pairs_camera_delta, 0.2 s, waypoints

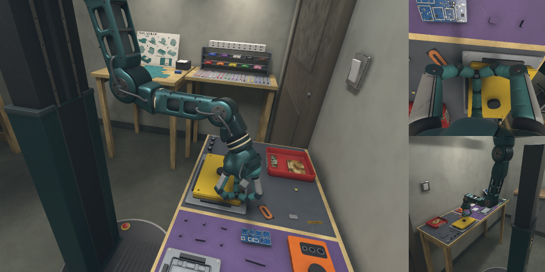R 87 168 614, -6 88 47, -80 -33 50, 11, tips 0 -14 136, 12 7 136, -11 6 136. Base. Camera 1305, 6 -88 -48

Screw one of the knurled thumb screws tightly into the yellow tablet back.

position x=+0 y=+0 z=+0 rotation rx=-0.3 ry=+4.8 rz=+2.6 grip=-11 thumb thumb_x=+0 thumb_y=+6 thumb_z=-4 index index_x=-9 index_y=-5 index_z=-7 middle middle_x=+9 middle_y=-5 middle_z=-7 | base forward=+0 left=+0 turn_left=+0.0
